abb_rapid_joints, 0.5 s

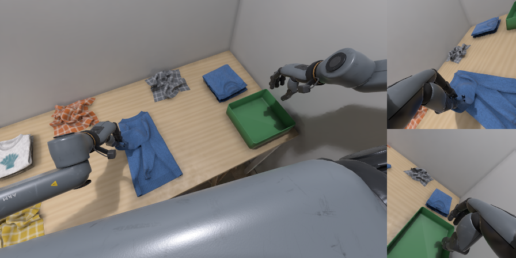R joints 10 122 -58 119 -39 1 143, 424 -418 245, 0 -1 -100, 100 9 0, 40, tips 17 19 123, 26 75 125, 6 75 124, -15 75 121. L joints 25 78 -73 129 6 -43 75, 434 186 141, -1 0 -100, -95 31 0, 0, tips 16 -38 125, 24 -54 126, 6 -54 125, -13 -48 121. Torso joints 785. Base. Camera 111 -17 740, 44 -12 -89, -26 -96 0
T_ROB_R: MoveAbsJ [10.0,122.0,-57.5,118.5,-38.7,1.1,143.2], vmax, fine, tool0;
T_ROB_R: g_MoveTo 40.0;
T_ROB_R: Set_thumb [17.1,18.6,123.4];
T_ROB_R: Set_index [26.1,75.1,124.7];
T_ROB_R: Set_middle [5.6,75.1,124.3];
T_ROB_R: Set_ring [-15.1,74.8,121.3];
T_ROB_L: MoveAbsJ [24.8,77.7,-73.2,129.1,6.2,-43.3,74.7], vmax, fine, tool0;
T_ROB_L: g_MoveTo 0.0;
T_ROB_L: Set_thumb [15.9,-38.1,124.7];
T_ROB_L: Set_index [24.0,-53.6,125.8];
T_ROB_L: Set_middle [5.6,-54.3,125.1];
T_ROB_L: Set_ring [-12.6,-47.7,121.4];
Set_torso [785.4];
Set_base [0.0,0.0,0.0];

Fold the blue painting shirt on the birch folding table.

T_ROB_R: MoveAbsJ [9.8,122.0,-57.4,118.5,-38.7,1.1,143.2], vmax, fine, tool0;
T_ROB_R: g_MoveTo 40.3;
T_ROB_R: Set_thumb [17.1,17.7,123.5];
T_ROB_R: Set_index [25.9,75.6,124.5];
T_ROB_R: Set_middle [5.6,75.6,124.1];
T_ROB_R: Set_ring [-15.5,75.0,121.3];
T_ROB_L: MoveAbsJ [27.6,74.5,-78.9,129.6,5.0,-38.9,65.8], vmax, fine, tool0;
T_ROB_L: g_MoveTo 0.4;
T_ROB_L: Set_thumb [20.4,-70.6,110.0];
T_ROB_L: Set_index [22.0,-33.1,116.7];
T_ROB_L: Set_middle [5.6,-45.1,120.3];
T_ROB_L: Set_ring [-12.2,-48.3,121.3];
